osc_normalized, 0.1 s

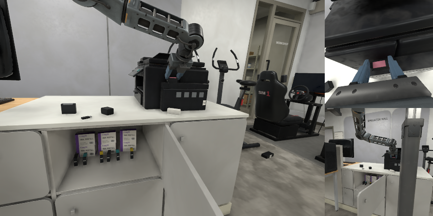R 737 -283 468, 74 -20 -64, -26 -96 0, 51. Camera 149 156 480, 81 -54 -24, -54 -84 5

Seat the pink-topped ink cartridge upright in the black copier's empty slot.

[0.006, 0.000, -0.022, 0.000, 0.000, 0.000, 0.02]
